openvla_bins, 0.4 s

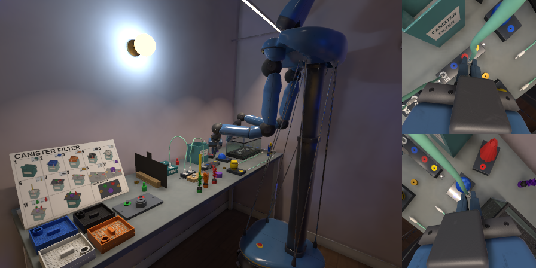R 225 50 1641, -50 86 13, -20 -26 94, 10. L 96 135 1447, -6 77 64, 100 5 3, 10. Base. Camera 1294, 3 -98 -17

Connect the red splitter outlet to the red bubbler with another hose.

73 156 159 112 168 158 0 122 137 135 149 104 123 0 128 128 128
